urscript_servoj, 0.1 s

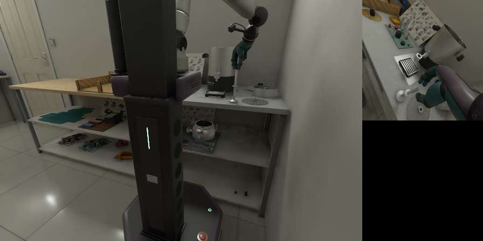R joints 8 28 -55 112 66 71 -125, 378 -230 975, 0 0 -100, 86 50 0, 24, tips 15 28 124, 23 66 125, 6 66 125, -10 40 66, -21 39 60. Torso joints 664. Base. Camera -594 -298 1044, 86 35 -37, 37 -93 -2
servoj([0.1423, 0.4894, -0.9569, 1.9623, 1.1488, 1.2410, -2.1871])
rq_move(192)
set_thumb([0.015, 0.028, 0.124])
set_index([0.023, 0.066, 0.125])
set_middle([0.006, 0.066, 0.125])
set_ring([-0.010, 0.040, 0.066])
set_little([-0.021, 0.039, 0.060])
set_torso([0.664])
set_base([0.000, 0.000, 0.0000])

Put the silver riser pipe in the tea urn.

servoj([0.1775, 0.5389, -0.9178, 1.9829, 1.2002, 1.2191, -2.2508])
rq_move(210)
set_thumb([0.015, 0.032, 0.124])
set_index([0.023, 0.062, 0.125])
set_middle([0.006, 0.061, 0.125])
set_little([-0.021, 0.039, 0.059])
